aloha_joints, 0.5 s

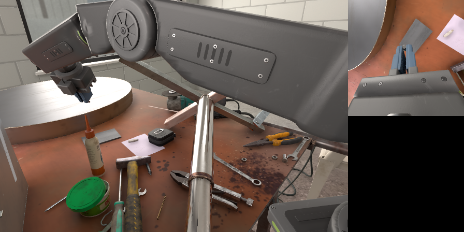R joints -50 70 34 -30 61 82, 534 449 949, 52 -6 -85, -32 -94 -13, 6. Camera -97 231 1133, 91 -8 -40, -11 -99 -4
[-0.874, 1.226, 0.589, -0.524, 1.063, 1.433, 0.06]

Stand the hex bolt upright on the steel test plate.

[-0.939, 1.383, 0.634, -0.691, 0.976, 1.550, 0.00]
